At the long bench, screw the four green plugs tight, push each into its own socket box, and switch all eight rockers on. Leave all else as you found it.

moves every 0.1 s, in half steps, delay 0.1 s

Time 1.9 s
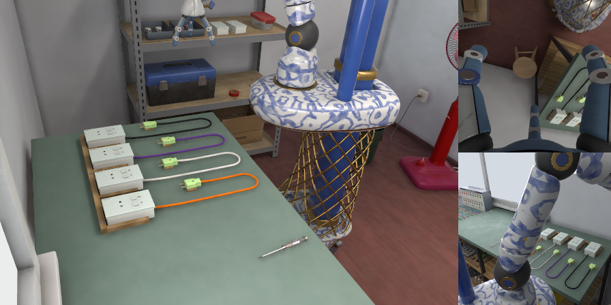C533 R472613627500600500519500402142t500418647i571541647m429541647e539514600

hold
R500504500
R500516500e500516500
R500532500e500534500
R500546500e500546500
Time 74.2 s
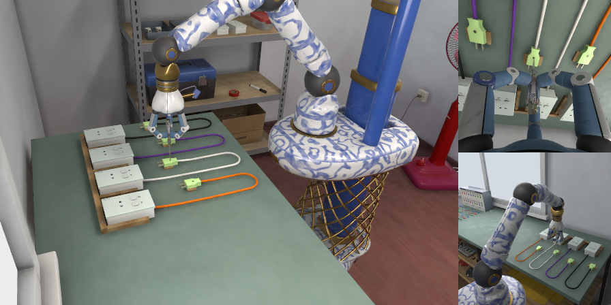C533 R465645495500600498509498400009t500486633i509506632m489506632e530551534

hold
R500506500500530500500
R500506500500560500500
R500504500500572500500
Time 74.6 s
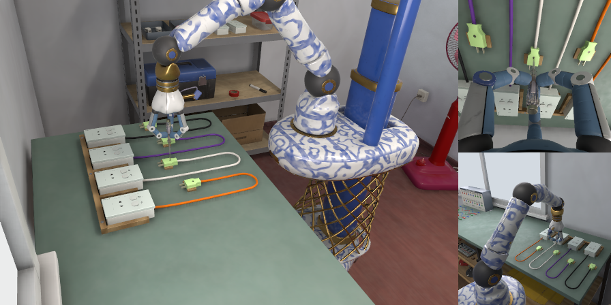C533 R465645495499600498488498401009t500486632i509506632m490506632e531551533

R499504502500568500500
R500506500500564500500
R500506500500562500500
R500504500500564500500
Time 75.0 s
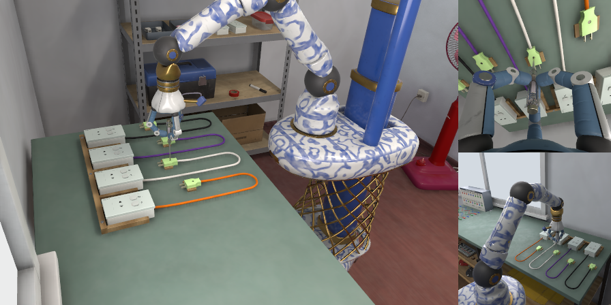C533 R464645495498600498450497414009t500486632i510505632m490506632e532551531

R499504502500564500500
R499506502500564500500
R500506500500560500500t501517487i483487483m513485485
R500504500500538500500
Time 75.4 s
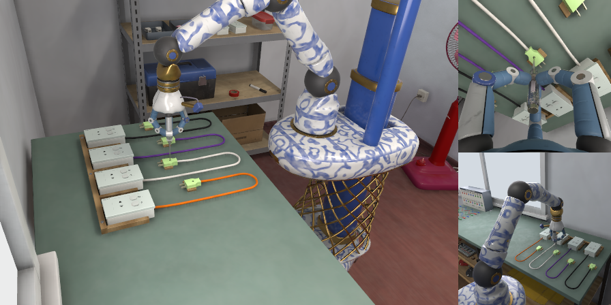C533 R464645495498600499415497448009t500486633i511504632m491507631e533550527

hold
hold
hold
hold
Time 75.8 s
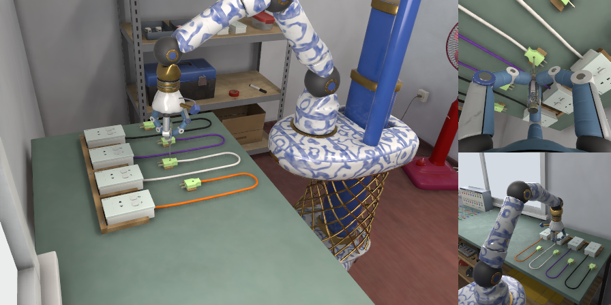C533 R464645495498600499412497453009t500486633i511504632m491507631e534550527

Rt501517486i482489483m512484485
hold
hold
hold
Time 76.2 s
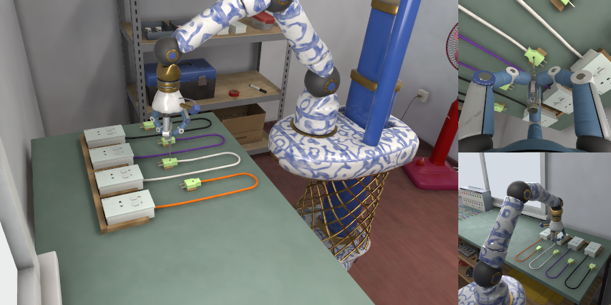C533 R464645495498600499412497453009t500486632i511504632m491506631e534550527

hold
R500506500500522500500
R500508500500544500500t501518486m512484485
R501508498500552500500
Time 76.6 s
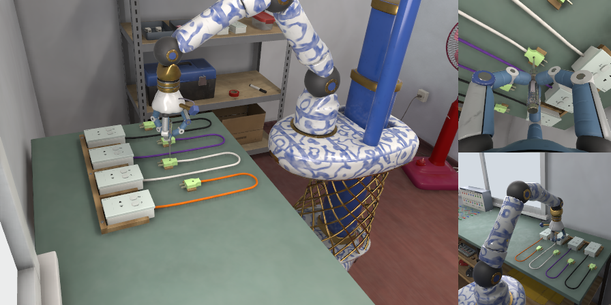C533 R464645495497600499407497462009t500486632i511504632m491506631e534550527

R500508500500554500500
R500508500500554500500t501518486i480489483m513487486
R499506502501550498500
R500506500501532498500t501517486i478489481m515490487
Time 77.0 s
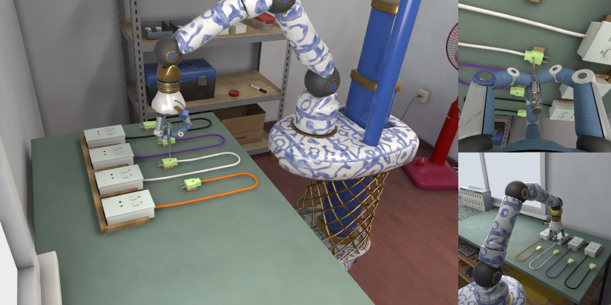C533 R464645495498600500400498502010t500487631i513504632m488501631e535551524

Rt501517487m515491487
R501506503502504501500
hold
hold
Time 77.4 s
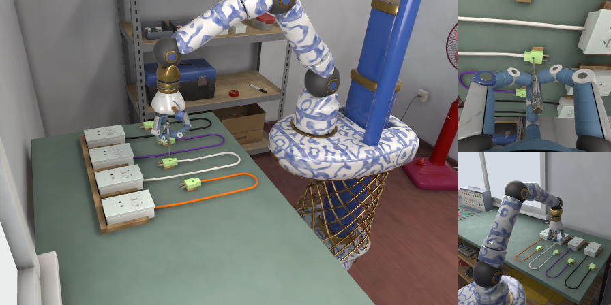C533 R464645495497600500400497508010t500488631i514504632m489501631e535551523

hold
hold
Rt501516488m516491487
hold
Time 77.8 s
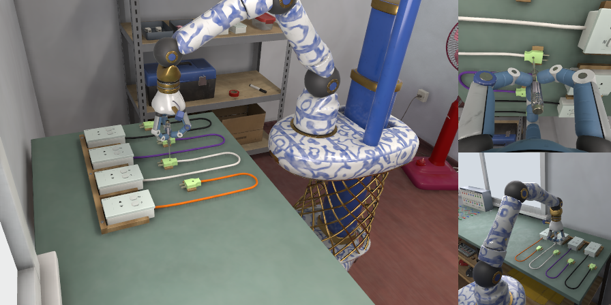C533 R464645495497600500400497508009t500488631i514504632m488501631e535551523

hold
R500506500501528498500t501516488i477489480m517492487
R500508500500550500500t501522481i469485466m525488476
R503508499500540500500t501525476i466484458m528486468
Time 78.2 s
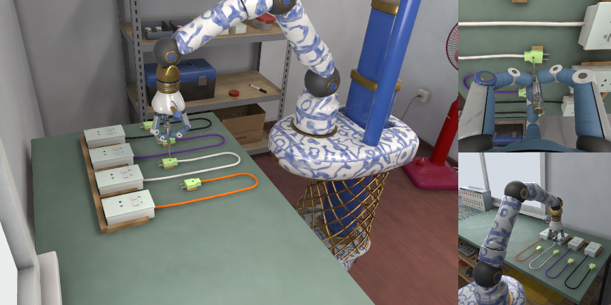C533 R464645495497600501403497525009t500488631i514504632m489502631e535551522

R502508501t501525476i465484457m529486468
R502508501501504498500t501524476i465484456m529485467
Rt501524476i465484458
Rt501524476
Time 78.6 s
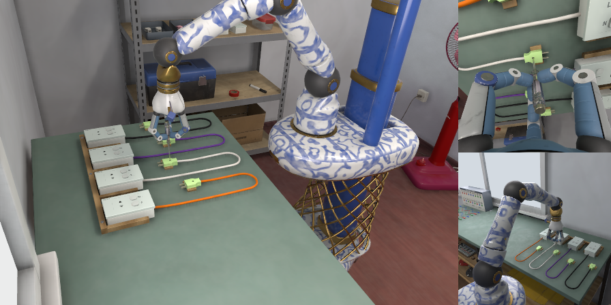C533 R464645495497600501405497532009t500489631i515504632m489504631e535551522

R500508500501496498500t501523478i466485460m528485469
R502508501501472498500t501520482i468487466m525487475
R502508501501446498500t501518484i469488470m523488478
R502506501501434498500t501517485i470489472m521489480
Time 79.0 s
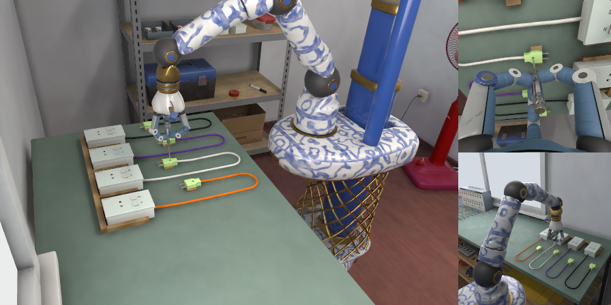C533 R464645495497600500402497520009t500489631i515504633m489504631e535551522

R502504501501440498500t501516487i472489474m521490482
R502496501501462498500t501515487i474489475m521492483
R500486500500482500500t501514488i475488476m521493484
R497486497500478500500t501513489m522495484
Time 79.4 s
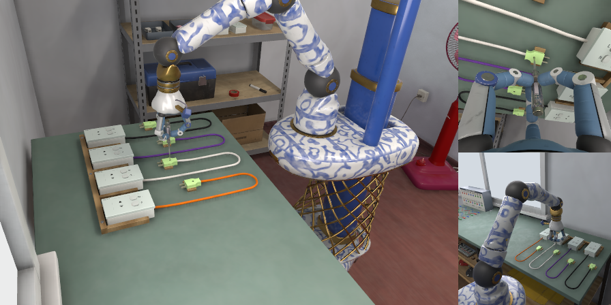C533 R464644495498600500401498484009t500490631i511508632m487501632e535550525

R493492495500462500500t501513490i478486477
R489500496500454500500t501512490i478485476m522497484
R489504494500454500500t501512490
R493504495501470498500t501512490
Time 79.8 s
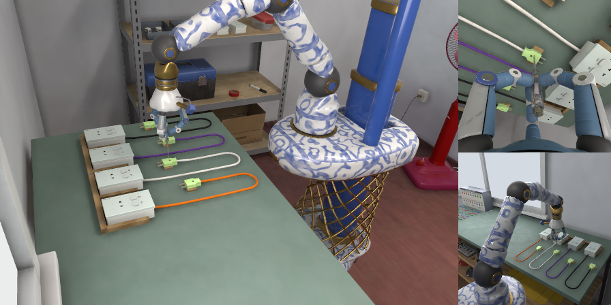C533 R463643494498600499410498456009t500490631i511508632m487501632e533551526

Rt501512491i479485478m522498485
R500498500
hold
Rt501510492i481486480m521500486
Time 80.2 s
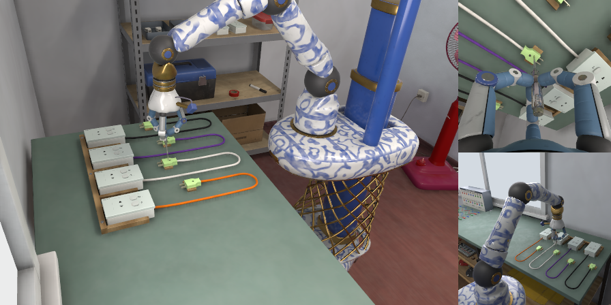C533 R462643494498600499413498452009t500490631i511508632m487502632e532552526

R500502500t501508494i483487483m518502489
R500506500t501506496i485488486m516503492
Rt501505496i486490487m514502492
Rt501504497i487491488m511500493
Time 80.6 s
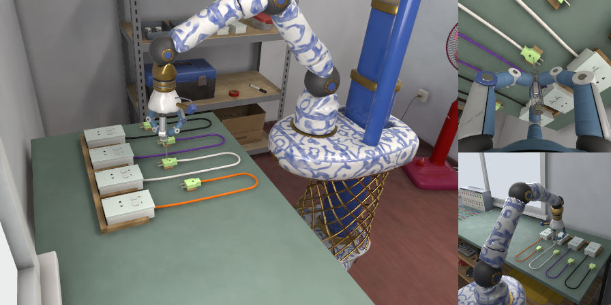C533 R462644494498600499412498452009t500489631i512505632m490508632e532552526

Rt501504497i487493489m509498494
Ri488496491m507494494
Rt501504498i488497492
Ri488498492
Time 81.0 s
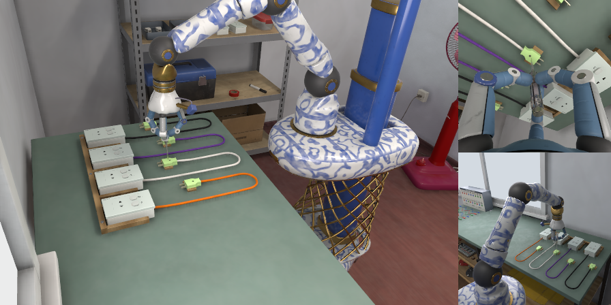C533 R462644494498600499412498452009t500488632i511503631m492511632e532552526

Rt501503498i490499493m505493495
Rt500502499i491500495m505494496
Rm504494496
Rt500502499i493500496
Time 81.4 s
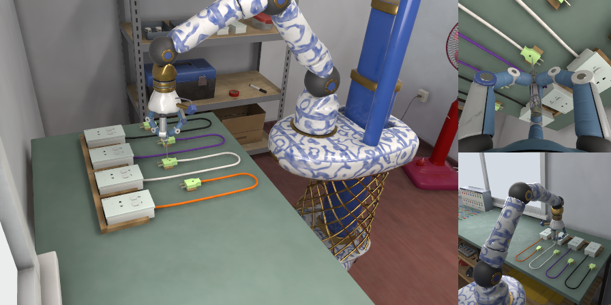C533 R462644494498600499412498452009t500488632i510504631m490510632e532552526

Rt500501499i493500496m504495496
Ri494501497m504495497
hold
Rt500503498i492500495m506494495
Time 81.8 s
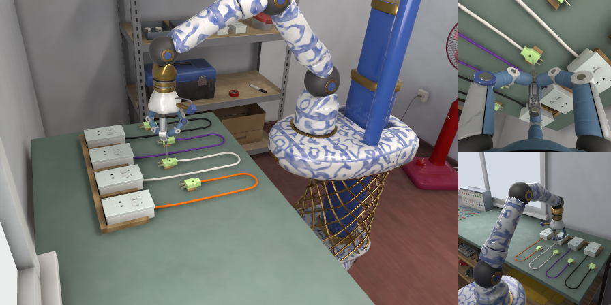C533 R462644494498600499412498452009t500487632i509505631m489509632e532552526

Rt500509494i487496491m514491489
Rt500515490i481492484m520487481
Rt500515489i481492483m521487480
hold
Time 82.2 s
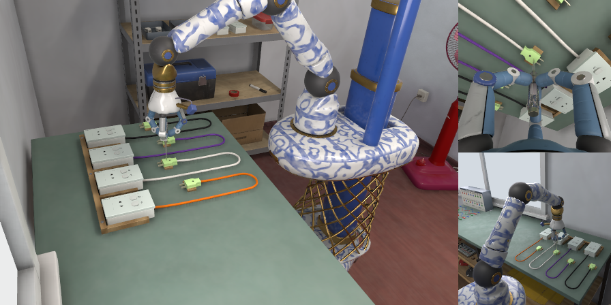C533 R462644494498600499412498452009t500488632i509506631m489509632e532552526

Rm521486480
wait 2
R500498500498500499500
R500496500495500496500
R499494502496500494500
R499496502496500494500m520485479
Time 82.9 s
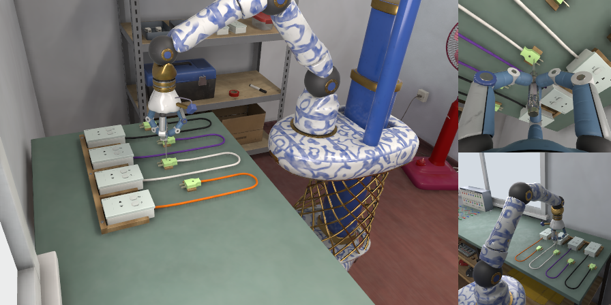C533 R462643494500600497412499452009t500487632i509506630m489509632e531552527

hold
hold
R509500505502526501500
R514500509504550501500
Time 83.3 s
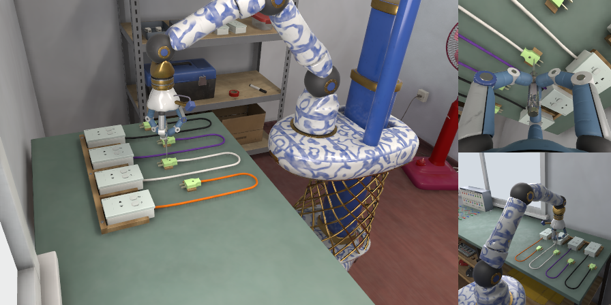C533 R462643494502600496412500453009t500487632i509506630m489509632e531552527

R512500508504540501500i480492484m520484479
R505502504
hold
hold
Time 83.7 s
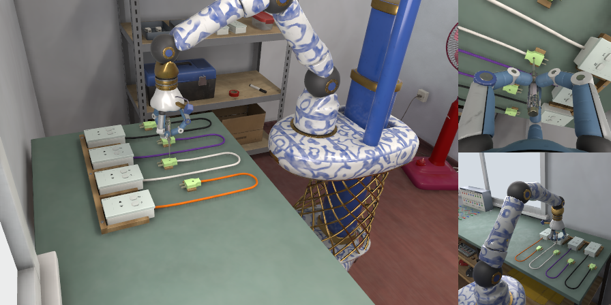C533 R464644495501600498403500474009t500487632i509505631m489508632e533551526

hold
R500502500
R500504500t500515488i481493484m520484478
R500506500
R500508500
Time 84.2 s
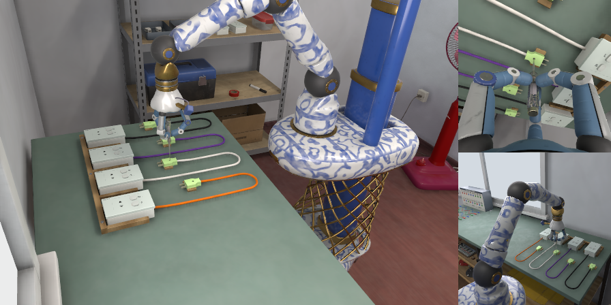C533 R464644495501600498403500474009t500487632i509506631m489508632e533551526

hold
hold
R500504500500526500500t500518485i478491480m523481473
R500504500500550500500t500524477i471487468m529479460
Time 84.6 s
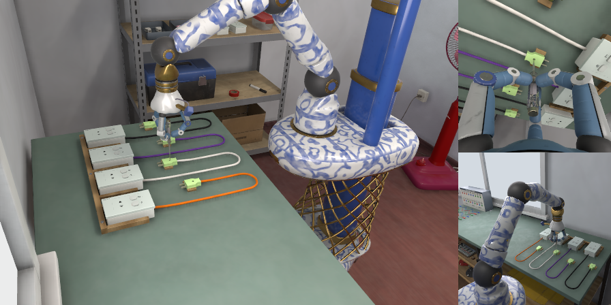C533 R464645495501600498402500480009t500487632i509506631m489508632e533551526

R500504500500562500500t500525476i471486466m530478458
R500504500500560500500i470486466m530478457
R500504500500540500500t500525476
hold
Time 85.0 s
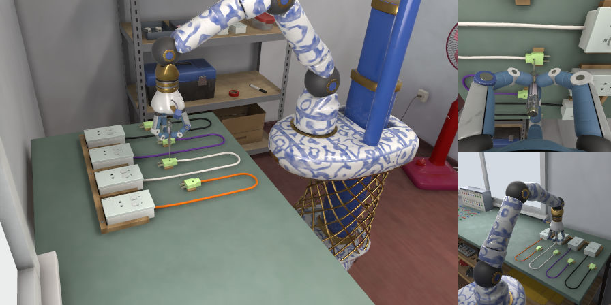C533 R464645495500600498402500518009t500488632i509506631m489509632e534551523

hold
hold
R498506499500528500500
R498508499500550500500
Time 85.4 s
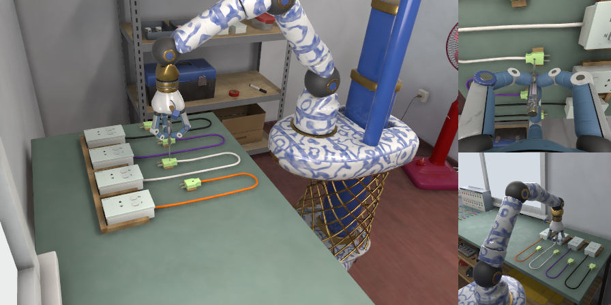C533 R464645495500600498403500525009t500488632i509506631m489509632e534551523

R501508498500540500500
R500508500
hold
R500508500500502500500
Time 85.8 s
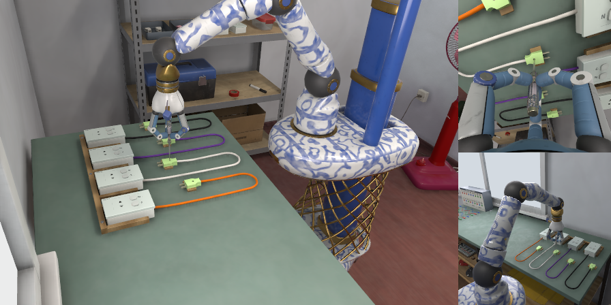C533 R464645495499600498409500541009t500488632i509505631m489509632e535551522

Ri469487467m529477456
hold
hold
hold
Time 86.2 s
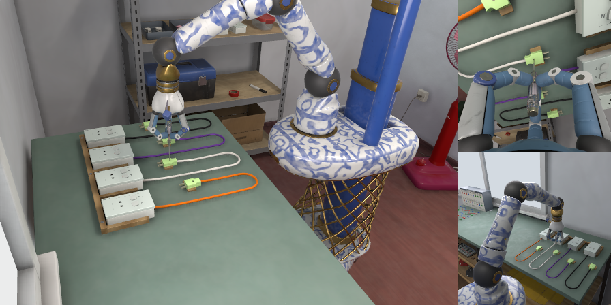C533 R464645495499600498409500542009t500488632i509505631m489509632e535551522

hold
R500508500500528500500
R500508500500554500500t500525475i470488468m529477455
R500508500500566500500
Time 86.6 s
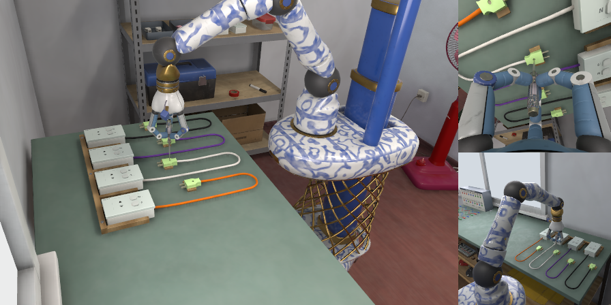C533 R464645495498600498418500557009t500488632i510505631m489509632e536551521

R500508500500566500500
R500508500500556500500
R501508498500540500500
R500508500500522500500
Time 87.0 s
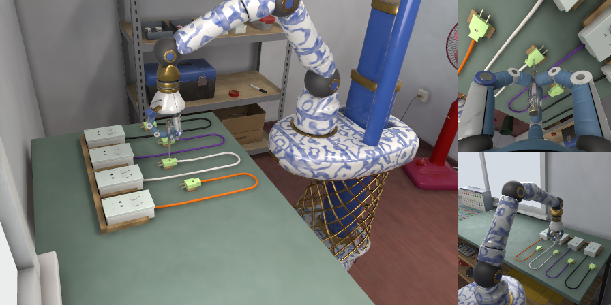C533 R464645495498600498445500584009t500488632i510505631m490510632e537551518

R500508500500504500500
R500508500500472500500i468490469m527475455
R500508500501444498500
R500506500501434498500m527475456
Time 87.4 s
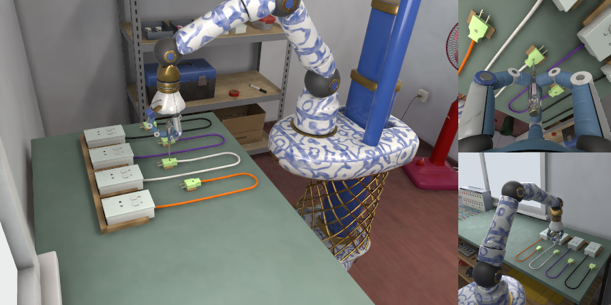C533 R464645495498600498432500573008t500488631i507507631m488507632e536551520

R501502498499438497500
R503502499498460499500
Rt500525476i473487471m531479457
hold
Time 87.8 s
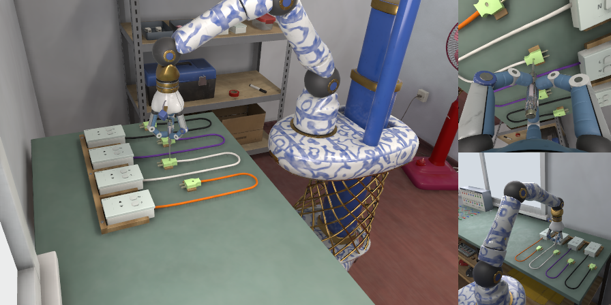C533 R464645495498600498413500550008t500488632i505508631m485506632e535551522

hold
R500502500t500522479i477488476m530480462
R500500500t500520483i481490482m527481468
Rt500517486i485493487m524482473
Rt500513489i489496492m521484478
Rt500510492i494499496m517486483
Rt500509493i496500498m515488486
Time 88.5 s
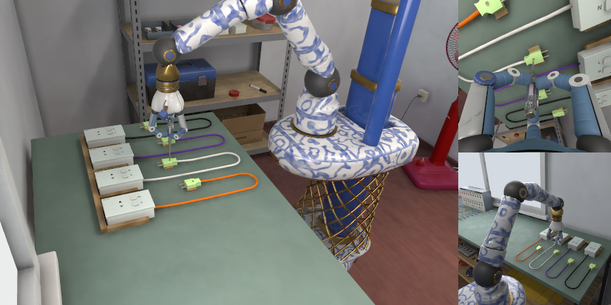C533 R464645495498600497413500550008t500487632i505507631m485505632e535551522

Rt500508494i498500499m514490488
Rt500507495i499499499m514491489
Rt499505496i502498500m511494492
Rt500503498i503498501m508496496
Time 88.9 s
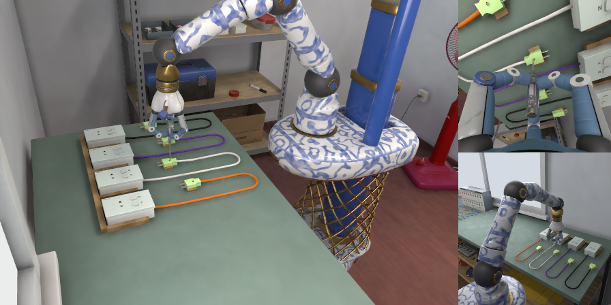C533 R464645495499600497413500550009t500487632i506508632m488506631e535551522

Ri503498500m506496496
Rt500503499m505496497
Rm504496498
Rt500502499m503496498
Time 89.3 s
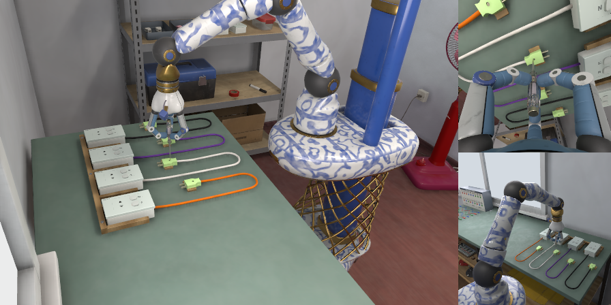C533 R464645495499600497413500550010t500486632i510507632m489507632e535551522

hold
Rt500504498i499498499m505495496
Rt500507496i493495495m509492493
Rt500511492i488492490m514489488
Rt500512492m514489487
hold
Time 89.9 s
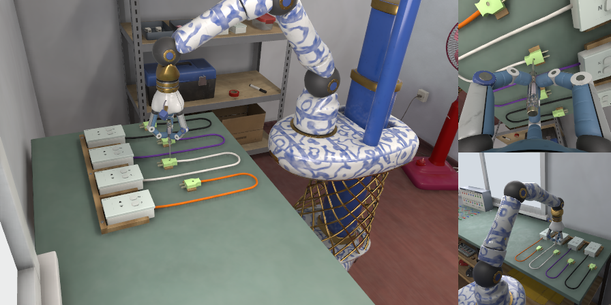C533 R464645495499600497413500550008t500487632i508506631m489506631e535551522

hold
R500492500
R500484500500492500500
R499482502500456500500
